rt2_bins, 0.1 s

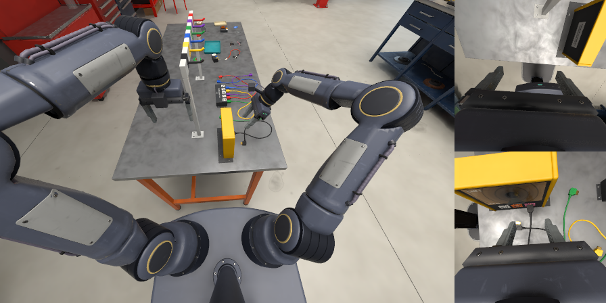R 535 -128 121, 0 52 -85, 100 1 0, 60. L 420 150 273, 0 0 -100, 0 -100 0, 110. Camera 43 -5 634, 54 -4 -84, -7 -100 0

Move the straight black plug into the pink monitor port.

1 128 128 128 128 128 128 117 128 128 128 128 128 128 0
